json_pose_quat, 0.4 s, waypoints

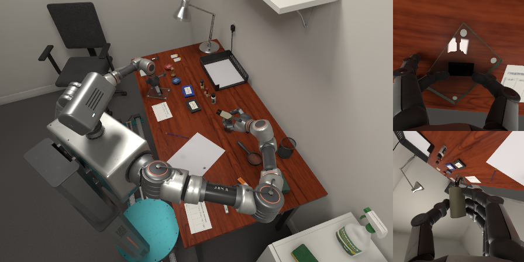R 590 -226 257, 25 85 -46, -82 -6 -56, 25, tips 0 -23 145, 23 15 146, 0 19 145, -23 19 146. L 684 421 18, 12 -6 -99, -51 -86 -1, 39, tips 0 33 130, 23 -79 145, 0 -24 130, -23 -82 143. Base. Camera -122 -633 1203, 46 41 -79, 62 -79 -5
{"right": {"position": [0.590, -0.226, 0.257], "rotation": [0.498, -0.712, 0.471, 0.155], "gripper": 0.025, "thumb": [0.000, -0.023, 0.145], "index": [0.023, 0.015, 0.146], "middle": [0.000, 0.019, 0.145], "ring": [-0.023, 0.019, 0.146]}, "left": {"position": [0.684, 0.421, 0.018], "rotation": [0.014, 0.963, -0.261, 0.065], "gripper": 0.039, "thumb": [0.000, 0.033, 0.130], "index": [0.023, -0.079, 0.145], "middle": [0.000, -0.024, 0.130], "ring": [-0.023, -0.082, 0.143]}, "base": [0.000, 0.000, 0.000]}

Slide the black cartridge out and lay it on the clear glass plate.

{"right": {"position": [0.590, -0.225, 0.257], "gripper": 0.010, "thumb": [0.000, 0.004, 0.133], "index": [0.023, 0.002, 0.140], "middle": [0.000, 0.003, 0.139], "ring": [-0.023, 0.002, 0.140]}, "left": {"position": [0.684, 0.422, 0.017], "rotation": [0.016, 0.964, -0.259, 0.065], "gripper": 0.042, "thumb": [0.000, 0.035, 0.133], "middle": [0.000, -0.026, 0.130], "ring": [-0.023, -0.082, 0.144]}}
